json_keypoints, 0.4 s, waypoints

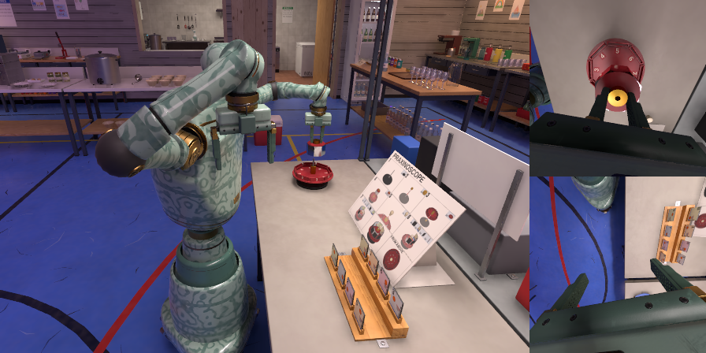R 322 -374 420, 2 0 -100, 85 53 1, 110. L 397 391 215, 1 0 -100, 98 21 1, 31. Base. Camera 550 -1024 715, -24 87 -44, 96 27 0
{"right": {"points": [320.5, -374.3, 540.0, 267.3, -408.5, 419.1, 377.3, -339.4, 421.0]}, "left": {"points": [396.2, 391.0, 334.9, 422.0, 396.2, 215.0, 372.1, 385.3, 214.7]}, "base": [0.0, 0.0, 0.000]}

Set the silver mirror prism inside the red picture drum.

{"right": {"points": [320.8, -374.2, 540.0, 267.7, -408.5, 419.0, 377.8, -339.4, 421.0]}, "left": {"points": [402.7, 384.8, 287.5, 406.5, 388.8, 167.3, 386.8, 384.5, 168.2]}, "base": [0.0, 0.2, 0.000]}
